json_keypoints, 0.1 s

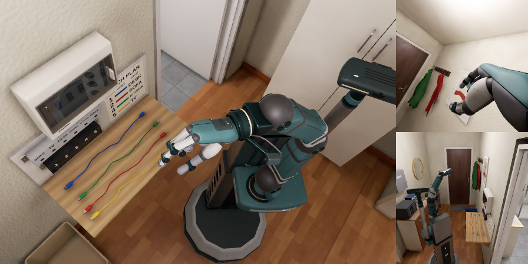R 225 -412 833, 41 -69 -60, -1 -66 75, 25, tips 15 19 124, 16 75 125, 6 44 74. Base. Camera 447 -439 1373, -47 13 -87, 7 99 11
{"arm": {"points": [176.3, -329.0, 904.5, 225.4, -396.8, 815.7, 225.1, -426.5, 849.6], "thumb": [15.2, 19.2, 124.5], "index": [15.6, 74.9, 125.3], "middle": [6.2, 43.6, 74.5]}, "base": [0.0, 0.0, 0.000]}

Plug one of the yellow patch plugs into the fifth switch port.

{"arm": {"points": [177.9, -374.0, 875.7, 228.8, -440.2, 787.0, 226.3, -469.7, 817.8], "thumb": [15.3, 19.6, 124.5], "index": [15.1, 72.7, 125.3], "middle": [6.4, 43.2, 74.9]}, "base": [0.1, 0.0, 0.000]}
